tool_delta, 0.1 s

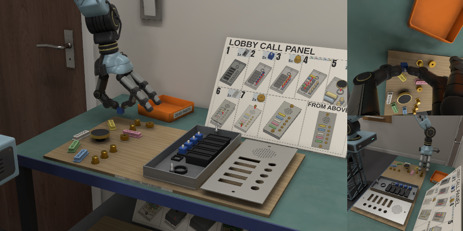R -162 500 1405, 17 98 -6, 92 -18 -35, 11, tips 0 -19 158, 30 114 165, 0 15 160, -30 112 167. Camera 557, 0 35 94, 100 -1 0

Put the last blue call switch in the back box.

R476536486500505480489t500505497i500492505m500491495r500494503
